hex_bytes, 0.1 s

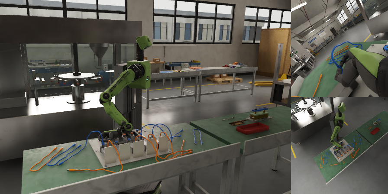R -293 693 1484, -36 33 -87, -92 0 38, 0, tips 20 37 106, 19 57 107, 7 45 63, -10 43 56. Base. Camera 1629, 0 24 97, 100 -1 0

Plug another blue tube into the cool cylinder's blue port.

7F37FF8057D680A80BFFF800800800800800800800800800800800800800800800
